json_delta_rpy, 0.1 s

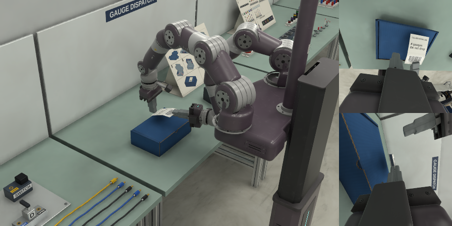R 470 -64 135, 96 26 -9, 9 0 100, 0. L 520 36 181, -1 -14 -99, 0 -99 14, 0. Base. Camera -495 1308 1174, 50 -69 -53, -80 -60 2

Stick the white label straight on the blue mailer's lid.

{"right": {"position": {"x": 1.8, "y": 11.8, "z": 0.3}, "rotation": {"roll": -0.3, "pitch": -0.1, "yaw": 0.5}}, "left": {"position": {"x": 0.3, "y": 0.4, "z": -0.2}}}
